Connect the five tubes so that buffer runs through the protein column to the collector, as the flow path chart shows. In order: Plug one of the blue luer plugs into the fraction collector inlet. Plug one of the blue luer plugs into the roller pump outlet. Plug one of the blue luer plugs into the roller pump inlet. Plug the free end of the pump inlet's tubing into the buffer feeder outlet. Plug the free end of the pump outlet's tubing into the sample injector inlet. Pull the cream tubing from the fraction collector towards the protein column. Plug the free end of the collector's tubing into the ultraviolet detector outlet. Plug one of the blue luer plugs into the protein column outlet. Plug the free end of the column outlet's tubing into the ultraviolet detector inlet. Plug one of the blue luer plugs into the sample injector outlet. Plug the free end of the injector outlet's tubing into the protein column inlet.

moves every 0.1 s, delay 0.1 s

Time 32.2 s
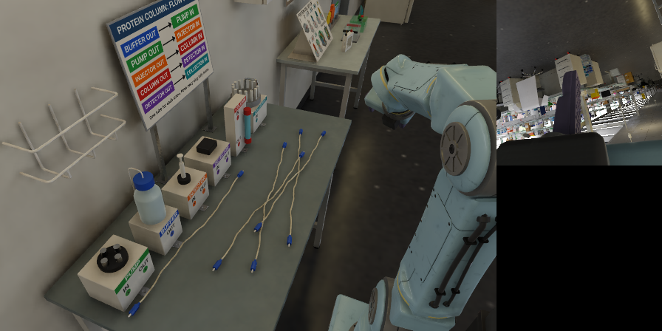C540 R588614430539578550431488571072e565554326

hold
B500495500
B500482500
B500467500
B500458500
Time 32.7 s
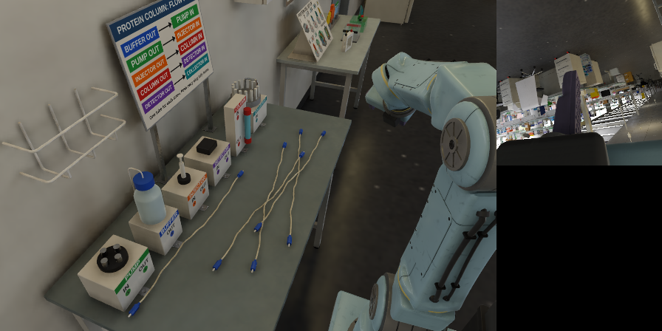C540 R591614436539578550431488571072e567554333

B500457500
B500466500
B500483500
hold
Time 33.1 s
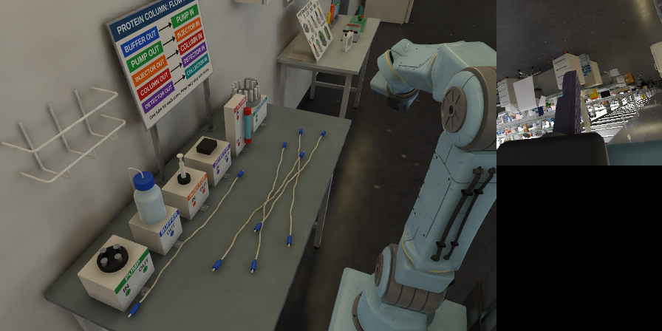C540 R597614450538578550431488572072e573554345

hold
hold
hold
hold
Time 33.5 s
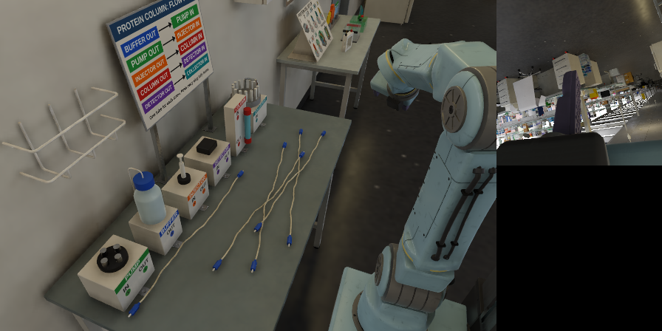C540 R597614449539578550431488572072e573554345

R497502500499502500460
R493505501498505501460
R488507502498508502460
R484510502497511503465
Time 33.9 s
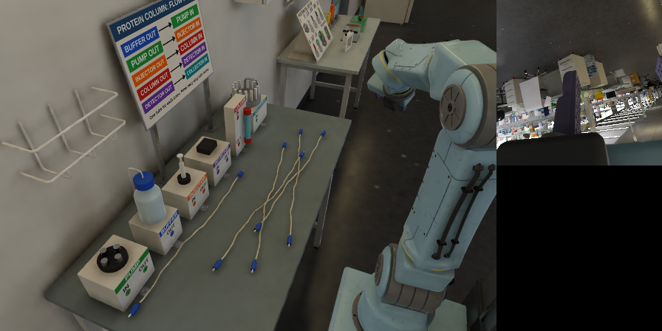C540 R594616450541579545437489577049e573554348

R477515503495516504500
R470519504493520506500
R465521504493523508500
R463522504494524508500
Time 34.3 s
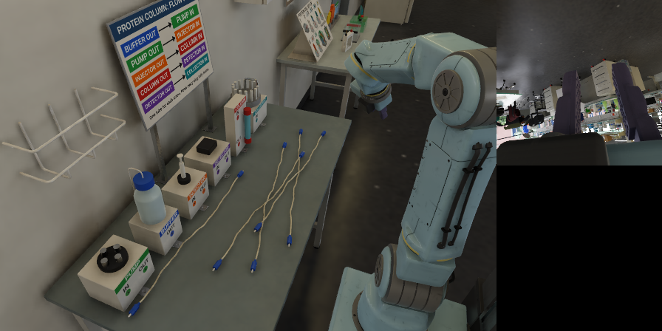C540 R581624451543587525463492592027e576554363

R463522505495524508500
R462522505495525509500
R462522505497525510500
R463522505498524510500
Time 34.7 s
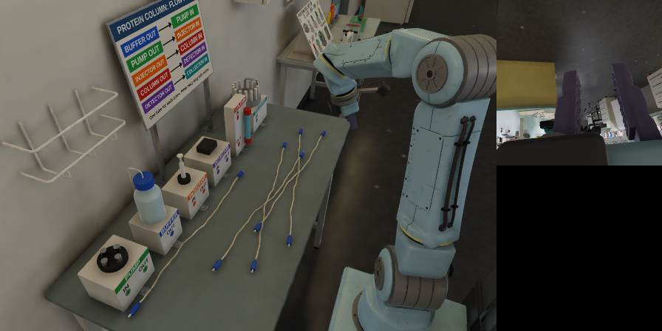C540 R564633453536593504501495600027e577558381

R463522505498524510500
R463521506499525510500e499511530
R462521506501525511500e499511526
R462521506502524511500
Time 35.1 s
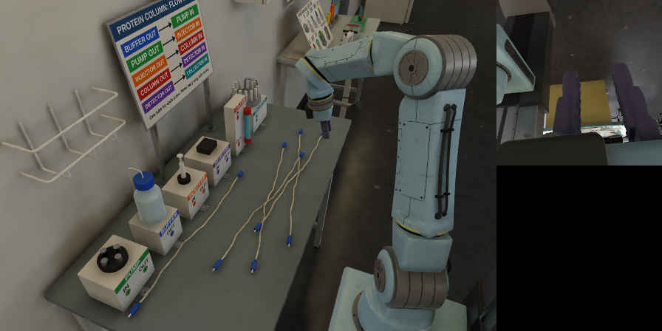C540 R550642456523597493534499594027e576561392

R462521506503525510500
R463521507504525509500
R463521508505525509500
R463520508505524509500
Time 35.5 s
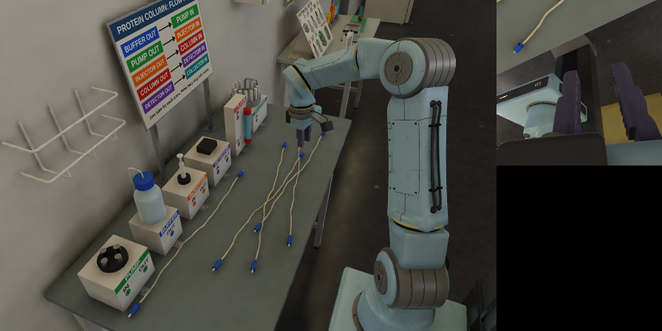C540 R533651458505600493566502575027e573566401

R464520508506524508500
R464520509507525508500
R464520509508525507500
R465519509508525506500
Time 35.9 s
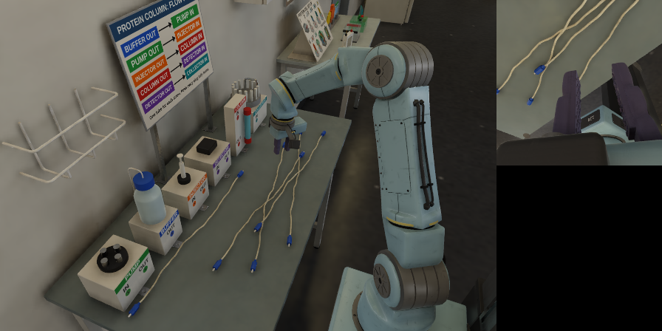C540 R517660462491600502589507546027e567569406

R465519508509524505500e475507504
R466519509510524504500
R466520509510525504500
R467519509510525503500
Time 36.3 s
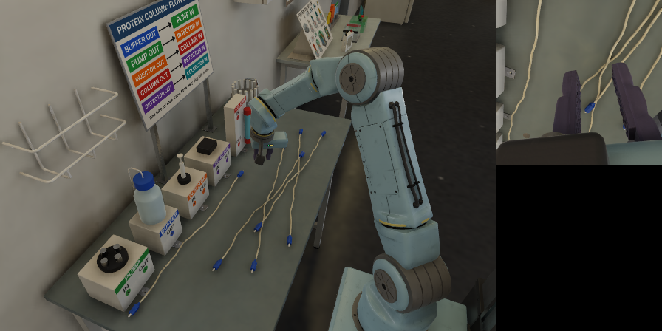C540 R499670467488597522599510506027e550574407

R469520510510524502500
R472520511510523501500
R477521511509522500500
R482521511508520499500
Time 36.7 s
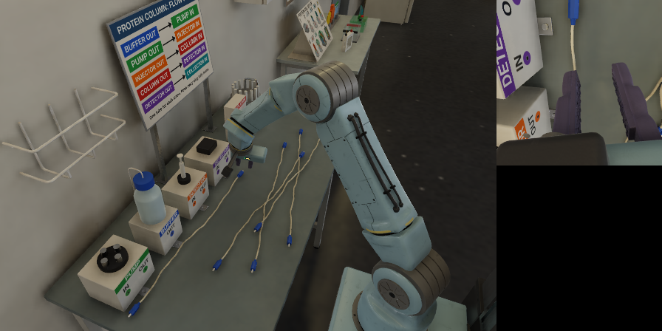C540 R488678471495593536596514477027e535579404

R490519510507516499500
R497515509506512499500
R500508505503507499500
hold
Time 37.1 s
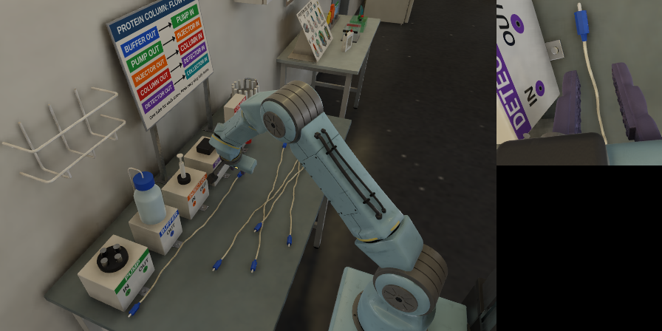C540 R484686475506590544589516457027e518589401

hold
hold
hold
R501507508500500500494
R502515515500501500500
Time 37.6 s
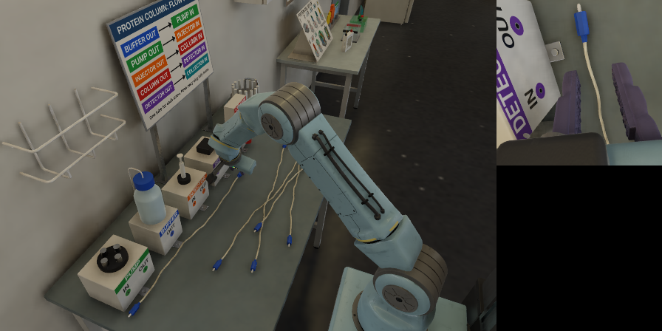C540 R484686475506590544589515456027e518589401

R503519519
R503519519
R503517515
R501515509
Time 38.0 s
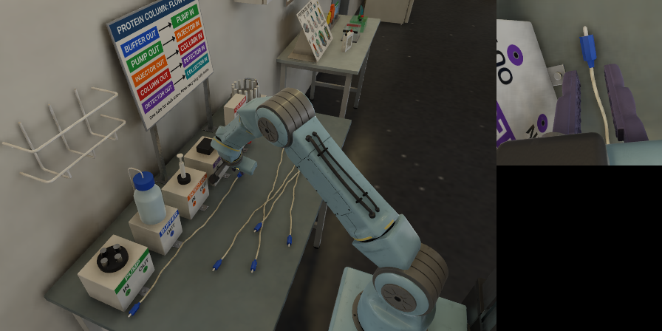C540 R485693482506590544588515456021e516596408

R501512504
R501511502500500500479
R502507500
R502502499
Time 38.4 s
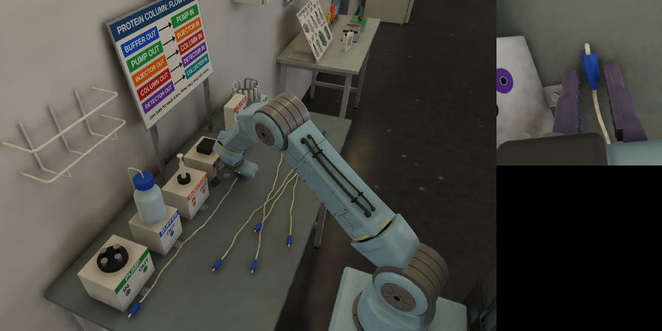C540 R486700485507590544588515456013e515600411

hold
hold
hold
R502491499e507493500
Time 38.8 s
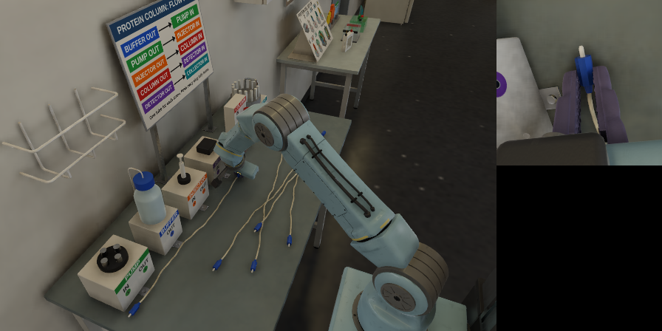C540 R486700485507590544588515456012e515600411

R503482499500497499500
R505475502498491496500
R506474508497486492500
R517480517496482489500
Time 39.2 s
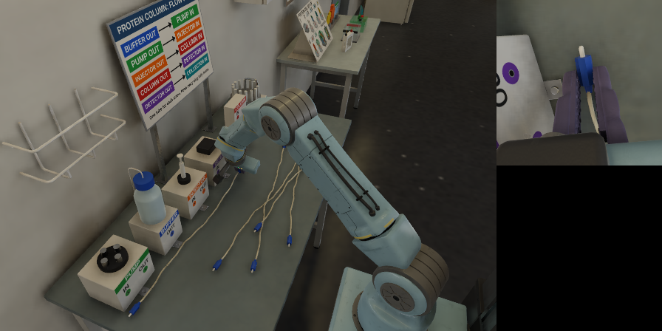C540 R488691485507590543593510464012e521594411

R527489523497479488500
R533496528498478488500
R534497529499478488500
R538497535501478487500
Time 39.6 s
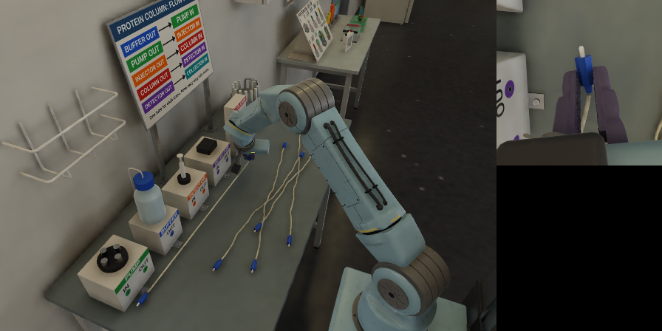C540 R498687494509591541600492495012e532594419

R534500531502477487500
R528498530503478488500
R526497533503478488500
R521497537504478488500
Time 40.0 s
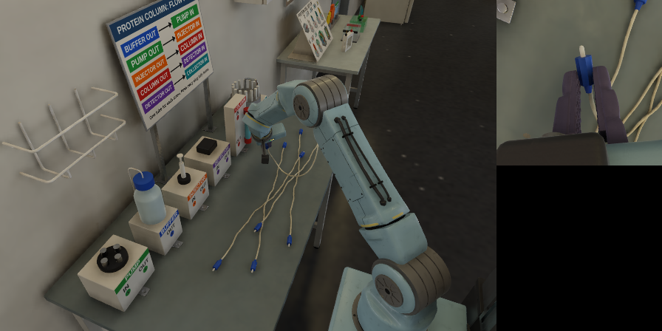C540 R514686509512587548592472528012e540596426

R516496540506478489500
R511496542507479490500
R508495543508478491500
R506495543509478491500
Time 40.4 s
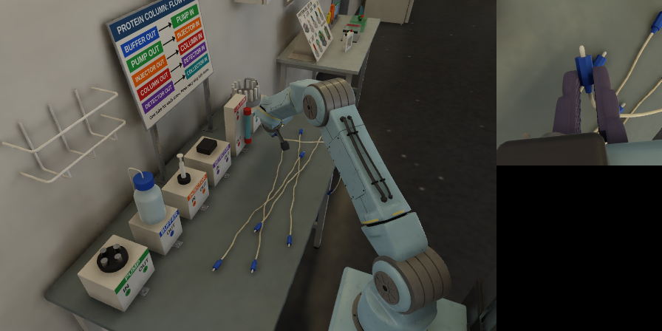C540 R520684527509581558572454552012e546603434

R505495543509478491500
R502496540509480493500
R499498536509482495500
R493501529508484496500
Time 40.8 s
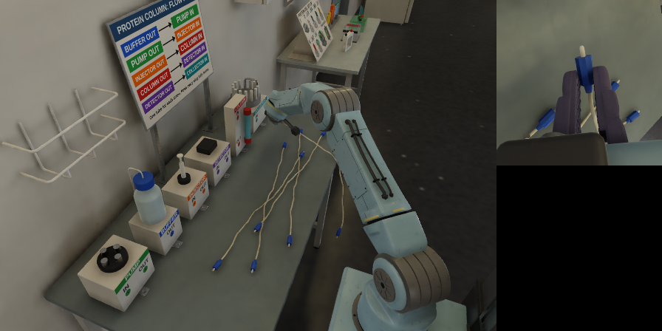C540 R522682543500573568549441564012e551611440

R489504524507486497500
R486505517506489498500
R487505510505492498500
R490503505503495499500
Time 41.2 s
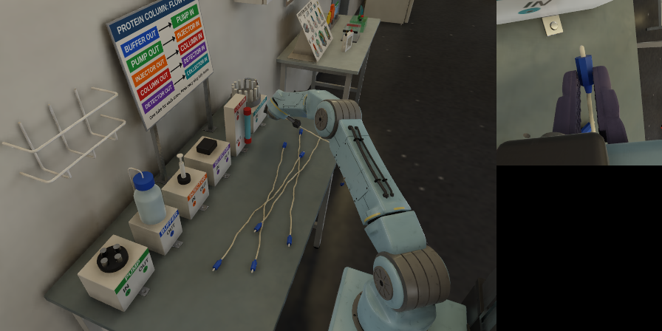C540 R518684555488565575530431566012e554623446

hold
hold
hold
hold
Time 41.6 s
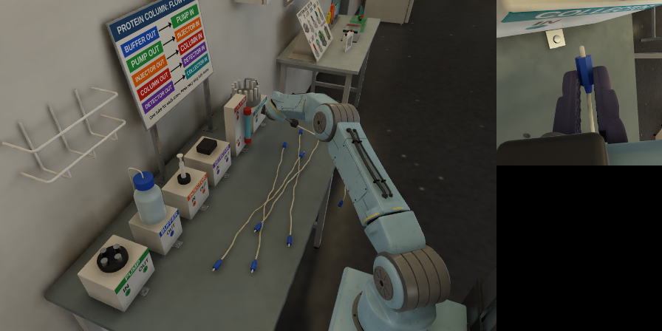C540 R517684555486564575528429565012e554624447

hold
hold
hold
hold
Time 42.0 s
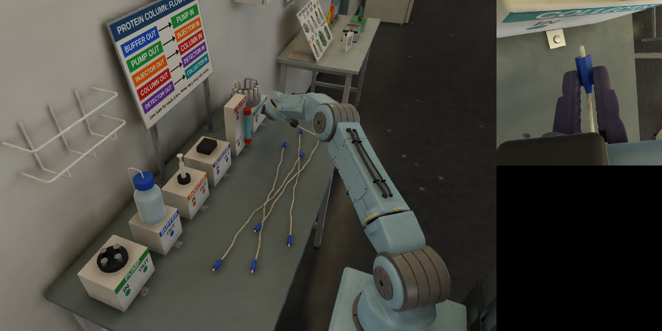C540 R517684555486564575528429565012e554624447

R497506497
R493511494
R491514493
R492513494
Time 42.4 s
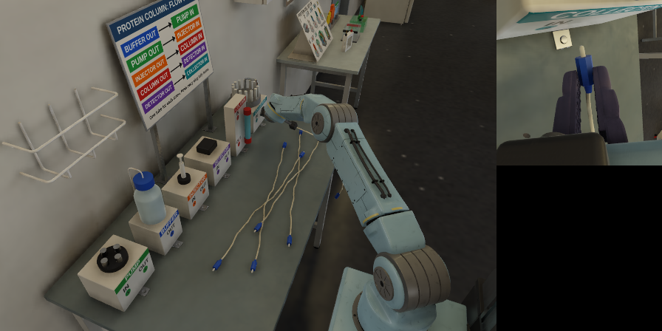C540 R515687554486564575528430565012e551624446

R493510497
R493506499
R494503500
R495501502
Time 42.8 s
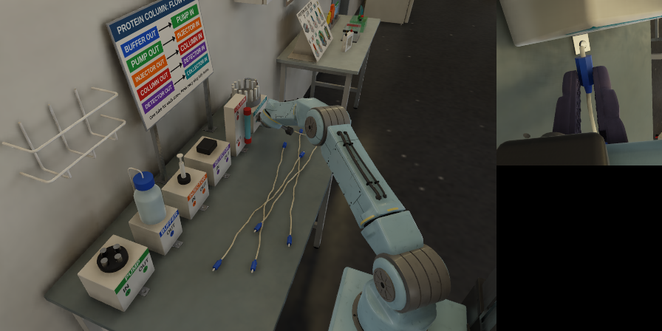C540 R511691553486564575528430565012e548626446

R494500503
R494500503
R493499503
R490500503
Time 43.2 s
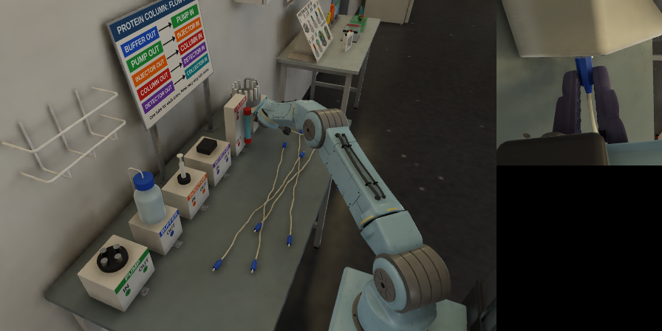C540 R510691553487565575528430565012e547629446

R488500504
R488500503
R490500502
R490500502501498501500
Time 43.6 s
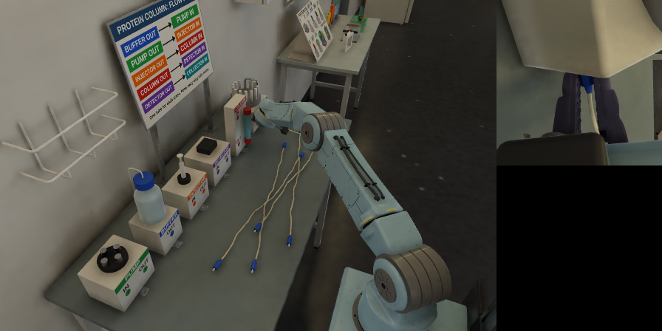C540 R508691554488565575528430565012e546631446

hold
hold
hold
R496500501
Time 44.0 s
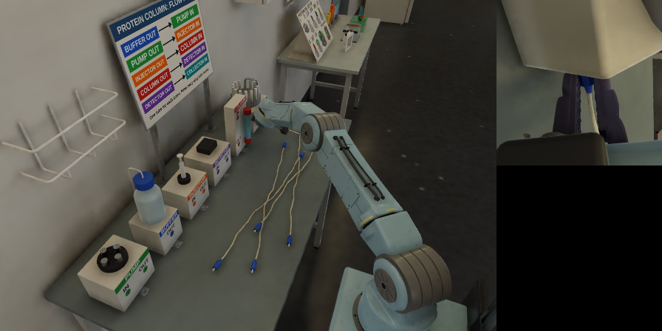C540 R508691554488565575528430565012e546631446

R501500500
R502500500
hold
hold
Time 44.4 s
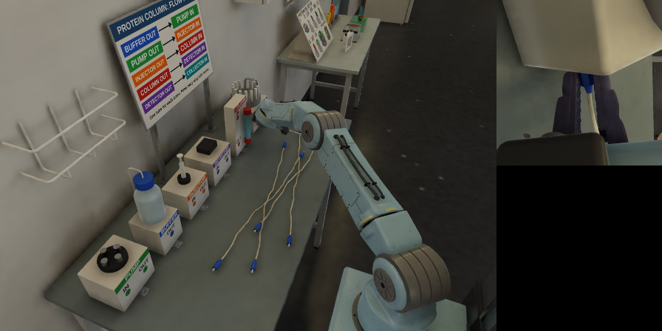C540 R508691554486564575528429565012e547630446

hold
hold
hold
hold
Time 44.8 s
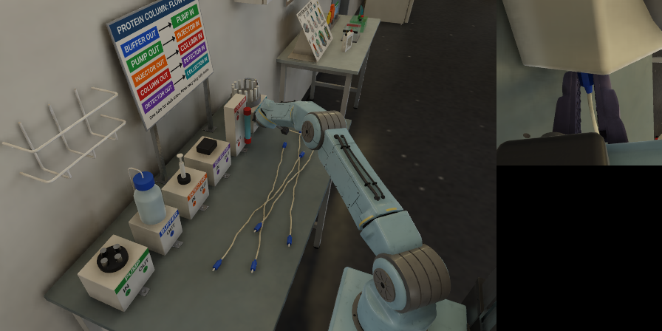C540 R508691554486564575528429565012e547630446

hold
hold
hold
hold
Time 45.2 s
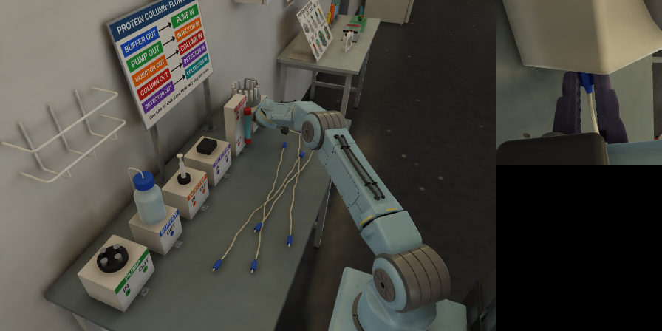C540 R508691554486564575528429565012e547630446

hold
hold
hold
hold
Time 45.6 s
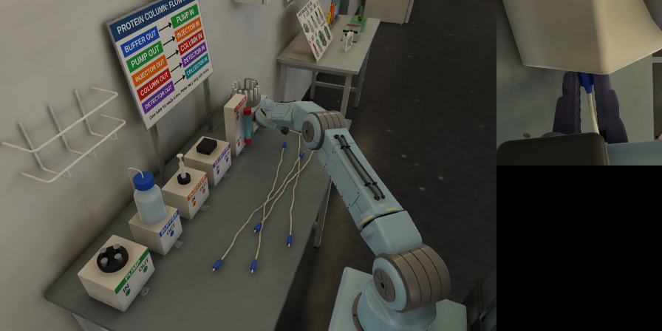C540 R508691554486564575528429565012e547630446

hold
hold
hold
hold
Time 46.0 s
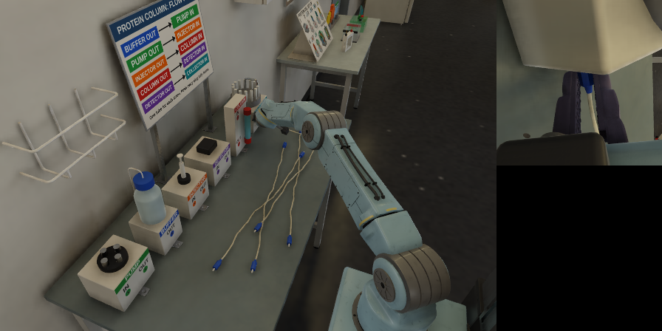C540 R508691554486564575528429565012e547630446

R502500499500500500515
hold
R501499500
hold
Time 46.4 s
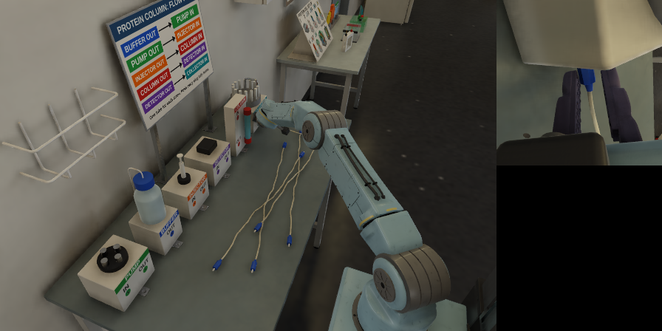C540 R508691554486564575528429565027e547629446

hold
hold
R501498496e502493499
R503496491
